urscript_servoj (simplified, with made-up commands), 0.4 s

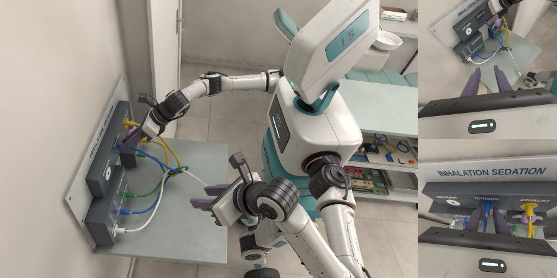R joints 80 6 -63 78 -142 87 71, 665 11 246, 69 9 -72, -11 -97 -22, 33. L joints 99 81 -56 114 -65 88 -4, 416 288 373, 44 -46 -77, -72 -69 0, 40. Torso joints 360. Base. Camera 481 648 996, -11 -66 -74, -99 6 10
right: servoj([1.4018, 0.1115, -1.0945, 1.3625, -2.4842, 1.5218, 1.2352])
right: rq_move(189)
left: servoj([1.7192, 1.4142, -0.9764, 1.9885, -1.1326, 1.5348, -0.0754])
left: rq_move(174)
set_torso([0.360])
set_base([0.000, 0.000, 0.0000])

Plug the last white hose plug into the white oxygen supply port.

right: servoj([1.4054, 0.1124, -1.0922, 1.3790, -2.4799, 1.5388, 1.2435])
right: rq_move(174)
